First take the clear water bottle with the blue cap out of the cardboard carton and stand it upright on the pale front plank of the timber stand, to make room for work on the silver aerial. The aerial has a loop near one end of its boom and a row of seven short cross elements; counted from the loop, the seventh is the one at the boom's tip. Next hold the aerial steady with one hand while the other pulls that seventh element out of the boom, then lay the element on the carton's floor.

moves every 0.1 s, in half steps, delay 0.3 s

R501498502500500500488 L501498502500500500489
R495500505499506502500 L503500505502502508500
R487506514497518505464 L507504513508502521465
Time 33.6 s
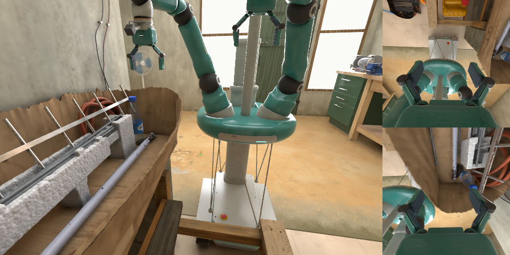C522 R461514419500600500402500517096e493458484 L547497388500600500402500517096e598465432

R480512526496532507500 L515508525514504538500
R472518536494544510480 L520512536520506553468
R464524545492554510500 L524516545525508564500
R456530553489562511500 L529518548527510571500
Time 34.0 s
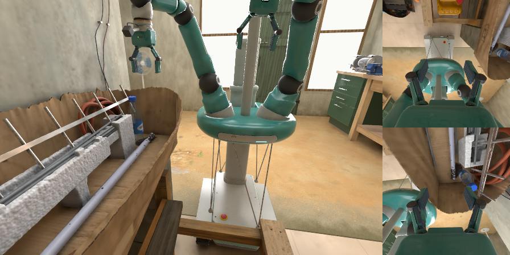C522 R459515421498600499403498526071e493458485 L548498390490599504402489518073e603463433

R451532556487566514500 L532518550526508574500
R451532558487566514500 L533518553526508576500
R456530553487560512500 L533520553524506574500
R462526545486554510500 L532518550524504574500
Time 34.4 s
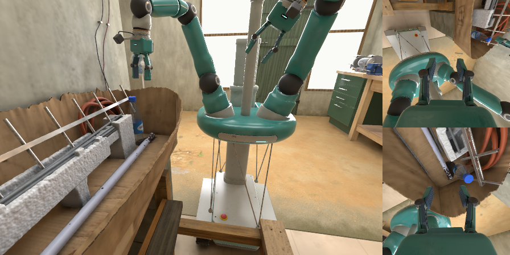C522 R451522431489599495423495563058e496457493 L553502399447582522420443518048e627457440

R472518534487542507500 L528516544523504572500
R479512524491530504500 L527512538520504567500
R487506512497518503500 L522508529514502554500
L514504523510502539500
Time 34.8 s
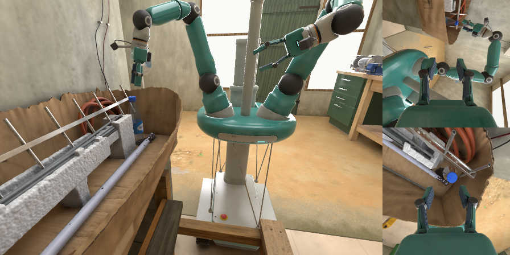C522 R442528441479597492456498590058e501456498 L560507410414537536462408507048e642457447

L508502514506502523500
R501498502 L504500507
hold
hold
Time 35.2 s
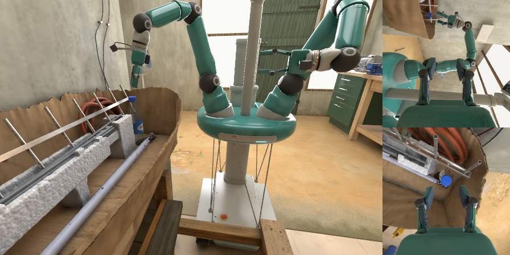C522 R440529444476597492467500594058e503455499 L565509416408501539498400497048e644460441

hold
hold
hold
R500496500 L501496502
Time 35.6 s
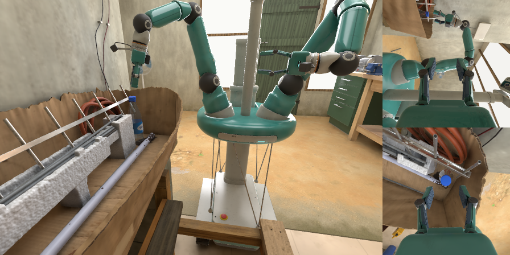C522 R440529444476597492466500594058e503455499 L565509416408499539500400497048e644461440

hold
hold
R500500500498500501496 L500498500
R498518499
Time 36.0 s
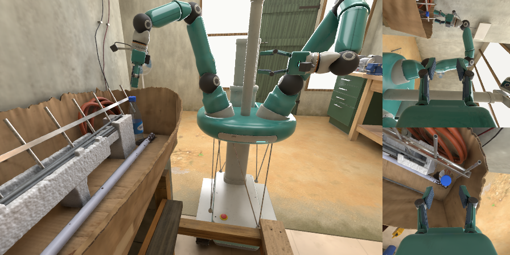C522 R440529444476597492466500594058e503455499 L565509416408499539499400497048e644461440

R493538498500500500495
R491550496
R489550497
R489546497
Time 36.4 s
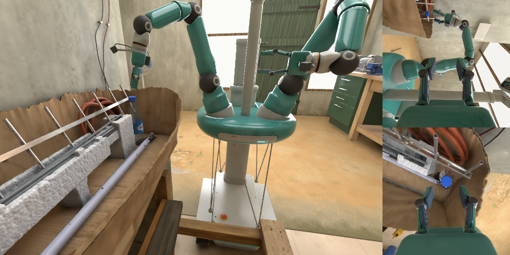C522 R440532443476597491466500594058e502455498 L565509416408499539499400497048e644461440

R489538499
R494522500
hold
hold
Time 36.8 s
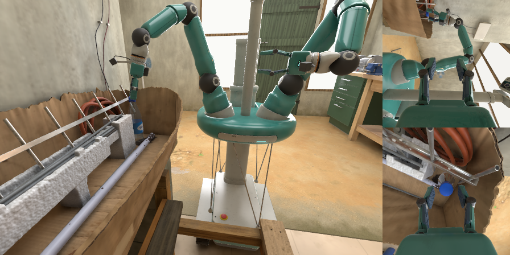C522 R437543443476597491466500594053e498456494 L565509416408499539499400497048e644461440

R502496499500500500469
hold
hold
hold
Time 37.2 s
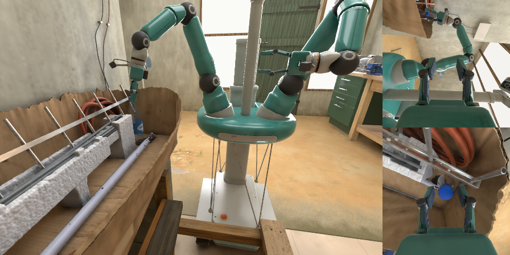C522 R437545443476597491466500594053e497457493 L565509416408499539499400497048e644461440

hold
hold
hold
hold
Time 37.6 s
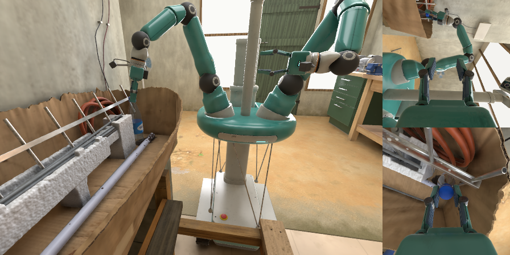C522 R437545442476597491466500594030e497457493 L565509416408499539499400497048e644461440

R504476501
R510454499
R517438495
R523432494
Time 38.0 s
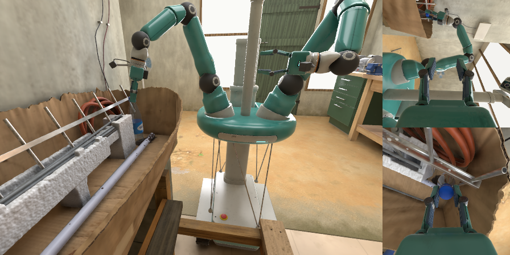C522 R437544442476597491466500594030e497457493 L565509416408499539499400497048e644461440

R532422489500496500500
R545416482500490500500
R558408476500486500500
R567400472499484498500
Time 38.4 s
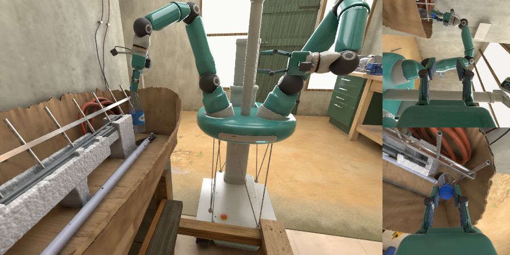C522 R441531441476597491466500594031e501456497 L565509416408499539499400497048e644461440

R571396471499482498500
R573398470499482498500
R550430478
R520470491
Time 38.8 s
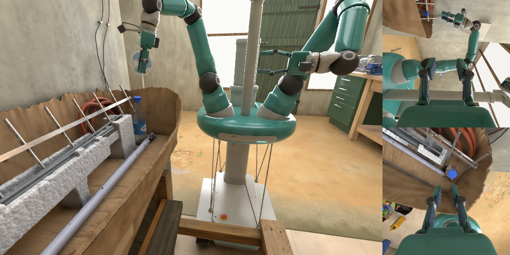C522 R454511436476596489457500590022e504456504 L565509416408499539499400497048e644461440

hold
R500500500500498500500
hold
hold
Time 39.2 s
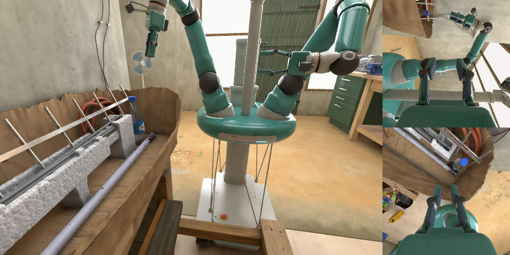C522 R462499433477597487451500587022e501457506 L565509416408499539499400497048e644461440

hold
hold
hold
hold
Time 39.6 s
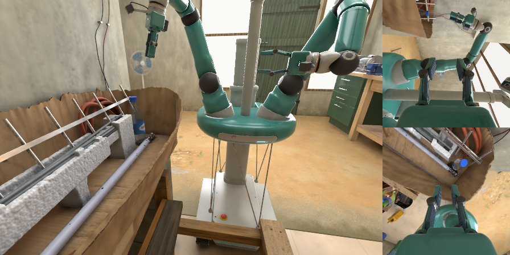C522 R462500433477597487450500587022e501457506 L565509416408499539499400497048e644461440

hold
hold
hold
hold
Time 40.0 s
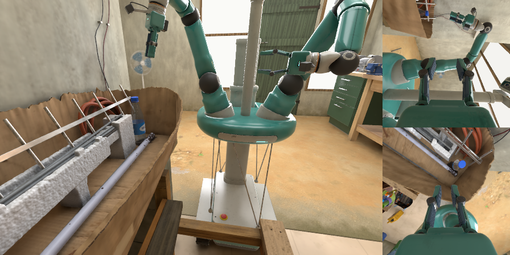C522 R462500433477597487450500587022e501457506 L565509416408499539499400497048e644461440

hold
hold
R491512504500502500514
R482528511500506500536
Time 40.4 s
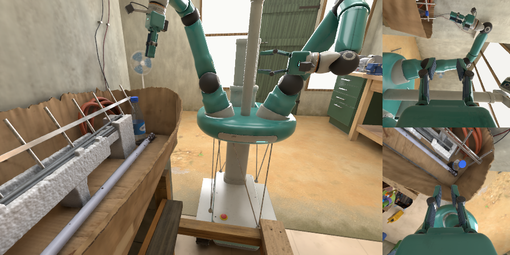C522 R462500433477597487450500587022e501457506 L565509416408499539499400497048e644461440

R469546516500508500500
R460558521500510500500
R452572523500514500500
R450578523500514500500
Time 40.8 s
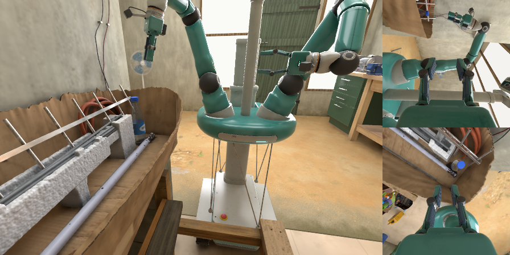C522 R460504434477597488453500588024e502457506 L565509416408499539499400497048e644461440

R452574523500512500500
R458562521500512500500
R469544516501510502500
R480528511501506502500
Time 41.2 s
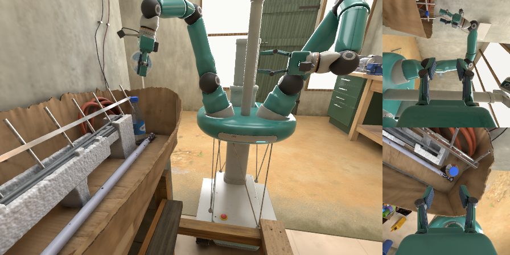C522 R449520439477597490461500592058e504456504 L565509416408499539499400497048e644461440

R491514506
hold
R500498500
hold
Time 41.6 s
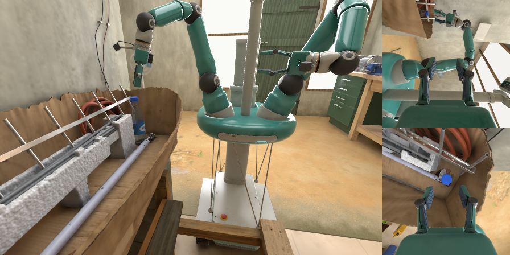C522 R443529442476597491467500594058e503455500 L565509416408499539499400497048e644461440

R500500500500500500496
R496518499
R491538498500500500495
R489550497
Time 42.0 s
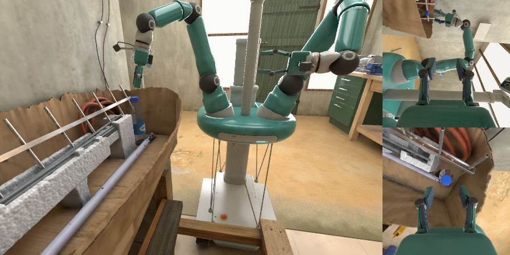C522 R443529442476597491467500594058e503455500 L565509416408499539499400497048e644461440

R489552497
R489546497
R489538497
R494522500
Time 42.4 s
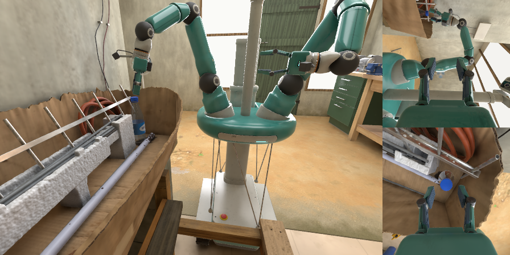C522 R441538441476597492467500594053e501456497 L565509416408499539499400497048e644461440

hold
hold
R500496500500500500463
hold
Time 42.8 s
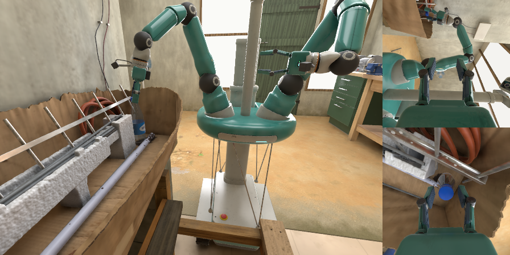C522 R440545440476597491467500594053e497457493 L565509416408499539499400497048e644461440

hold
hold
hold
hold
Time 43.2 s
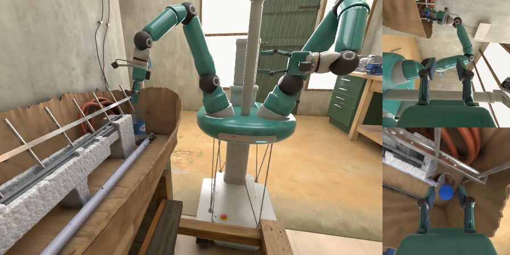C522 R440545440476597491467500594046e497457493 L565509416408499539499400497048e644461440

hold
hold
R500476500
R502454499
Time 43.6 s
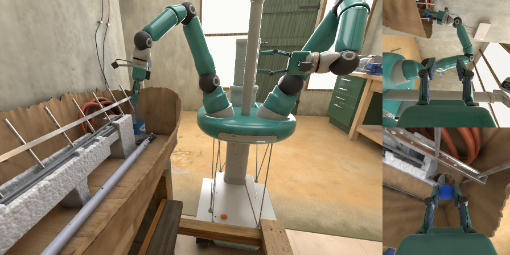C522 R440545440476597492467500594030e497457493 L565509416408499539499400497048e644461440

R506436498
R512428497
R526420489500494500500
R541414483500488500500
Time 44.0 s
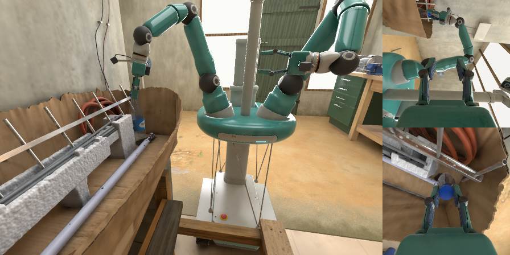C522 R440539440476597492467500594030e498456495 L565509416408499539499400497048e644461440

R558406476500486500500
R567400472499484498500
R571398471499484498500
R573398470499484498500
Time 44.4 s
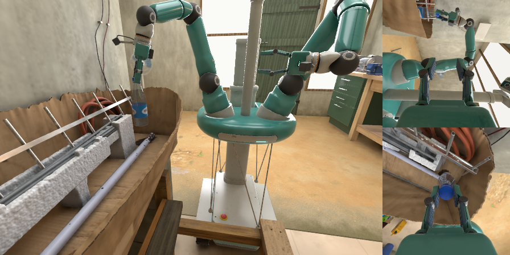C522 R447522438476597490461500592030e502456500 L565509416408499539499400497048e644461440

R574400468500484500500
R578404465500482500500
R586420457499480498500
R595440446501476498500
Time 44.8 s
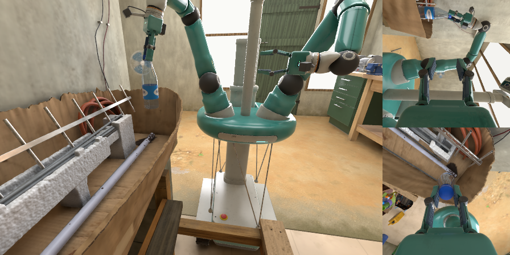C522 R462500432477596487451500587030e501457505 L565509416408499539499400497048e644461440

R603464437502472499500
R608484430500470500500
R610498430499470498500
R610508430499470498500
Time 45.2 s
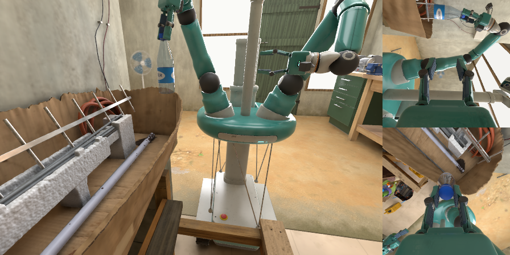C522 R481485422479597484438499578030e496457498 L565509416408499539499400497048e644461440

R605526429499468498500
R599544428499466498500
R590564433499464498500
R581578437498464499500
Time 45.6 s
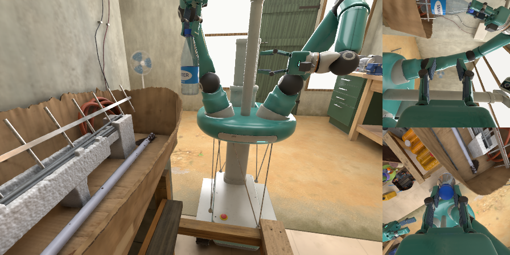C522 R503485408483597480422499563030e499456485 L565509416408499539499400497048e644461440

R573588441498464499500
R570594444499464498500
R570596444499466498500
R568596445499466498500
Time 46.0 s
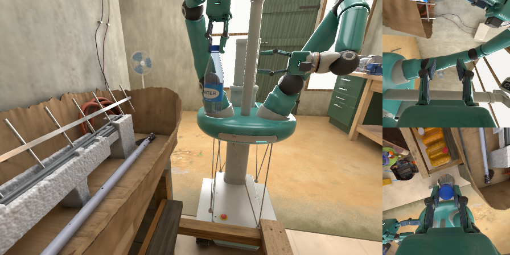C522 R522499394489597477409499541030e503455475 L565509416408499539499400497048e644461440

R568596445500464500500
R568596445500464500500
R568596445499466498500
R568596445499466498500
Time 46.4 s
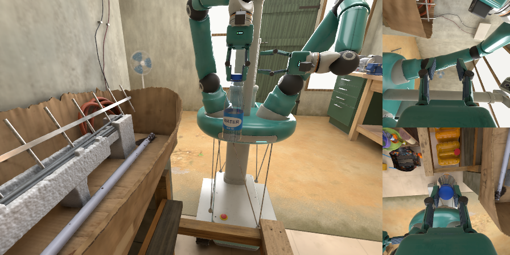C522 R536519382495597475402500517030e509457464 L565509416408499539499400497048e644461440

R568596445498464499500
R568596445498464499500
R566596445499466498500
R567598447499464498500
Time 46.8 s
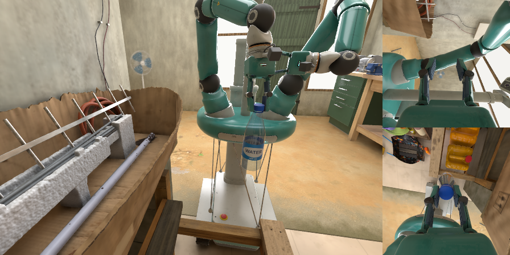C522 R551539371502597475400499492030e517462449 L565509416408499539499400497048e644461440

R563602450498460499500
R558604454498460499500
R549610460499472498500
R539616467499486498500
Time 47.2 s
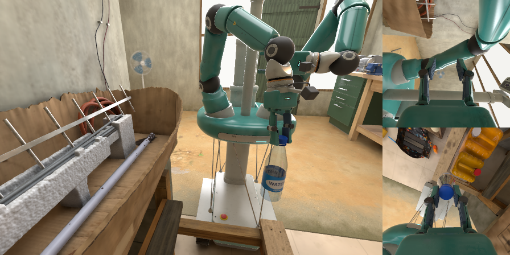C522 R565559359509597476406500466030e526472432 L565509416408499539499400497048e644461440

R523618479
R509610494
R500590500
R499568502
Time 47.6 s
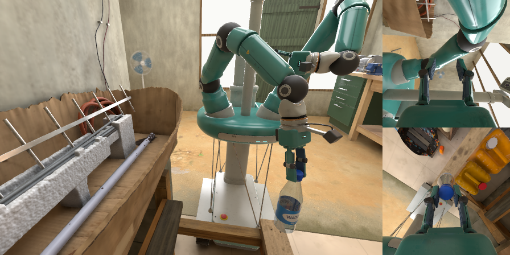C522 R575583351513597478413500450030e535488419 L565509416408499539499400497048e644461440

R499548502
R501536502
R500520500
hold
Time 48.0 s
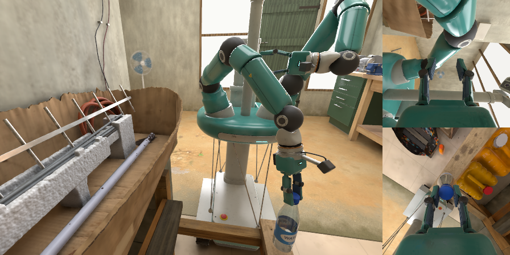C522 R575601351513597478413501450030e537499413 L565509416408499539499400497048e644461440

hold
hold
hold
hold
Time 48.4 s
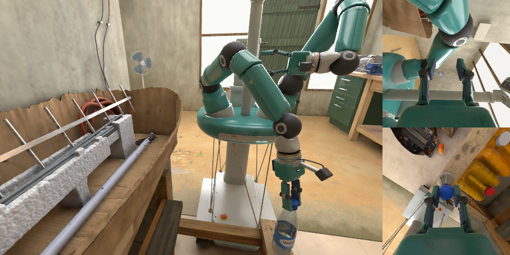C522 R575605351513597478413501450030e538503411 L565509416408499539499400497048e644461440

R501502502
R501508502
R498510501
R500508500
R501498502
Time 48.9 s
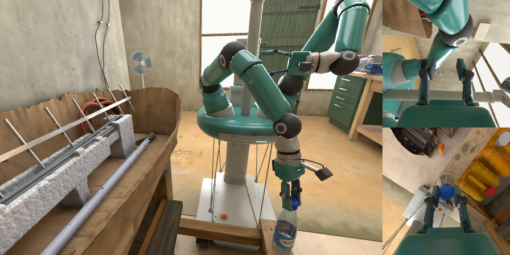C522 R575605351513597478413501450030e538503411 L565509416408499539499400497048e644461440

hold
R500498500
hold
hold
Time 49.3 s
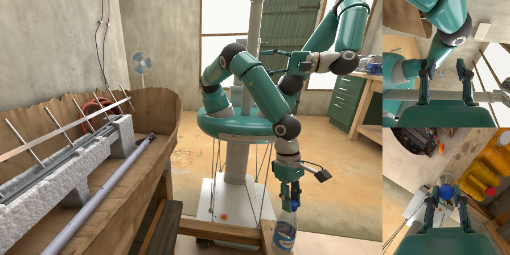C522 R575606351513597478413501451030e538504411 L565509416408499539499400497048e644461440

hold
R500498500500500500526
hold
hold
hold
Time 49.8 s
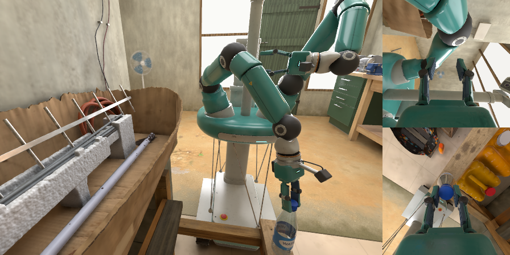C522 R575606351513597478413501451030e538504411 L565509416408499539499400497048e644461440

hold
hold
R500494500
R501482502
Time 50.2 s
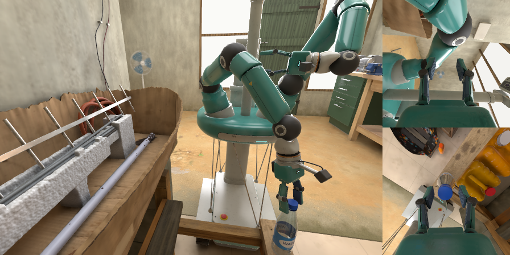C522 R575606351513597478413501451056e538504411 L565509416408499539499400497048e644461440

R501470502
R501458502
R500452500
R500460500
R501470502
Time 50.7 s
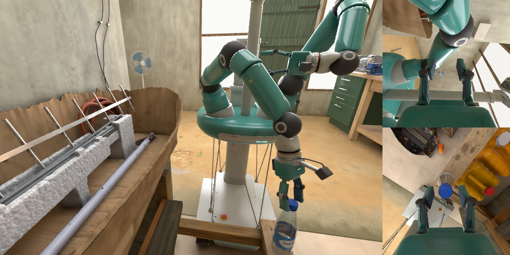C522 R575603351513597478413501450056e537502412 L565509416408499539499400497048e644461440

R501484502
hold
hold
R485482504497502505500
